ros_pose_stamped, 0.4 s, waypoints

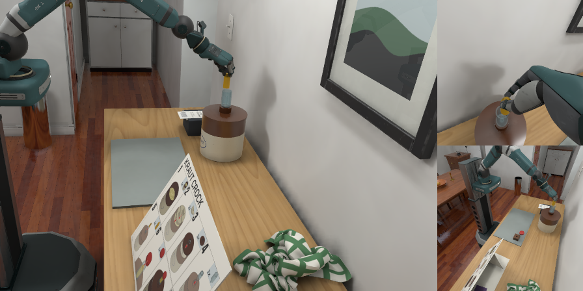R 793 -40 333, 39 42 -82, 73 -68 0, 1, tips 15 35 125, 16 58 126, 6 44 70. Base. Camera 463 -1438 775, 20 87 -46, 98 -18 8
pose: {position: {x: 0.7932, y: -0.0404, z: 0.3326}, orientation: {x: -0.876, y: -0.380, z: -0.272, w: 0.120}}
gripper: {position: 0.0012}
thumb: {thumb_x: 0.0153, thumb_y: 0.0347, thumb_z: 0.1248}
index: {index_x: 0.0162, index_y: 0.0580, index_z: 0.1258}
middle: {middle_x: 0.0065, middle_y: 0.0437, middle_z: 0.0695}
base: {forward: 0.0000, left: 0.0000, turn_left: 0.000}

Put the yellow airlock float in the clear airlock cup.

pose: {position: {x: 0.7992, y: -0.0365, z: 0.3295}, orientation: {x: -0.874, y: -0.381, z: -0.275, w: 0.122}}
gripper: {position: 0.0000}
thumb: {thumb_x: 0.0159, thumb_y: 0.0379, thumb_z: 0.1239}
index: {index_x: 0.0166, index_y: 0.0549, index_z: 0.1253}
middle: {middle_x: 0.0064, middle_y: 0.0436, middle_z: 0.0701}
base: {forward: 0.0001, left: 0.0000, turn_left: 0.000}
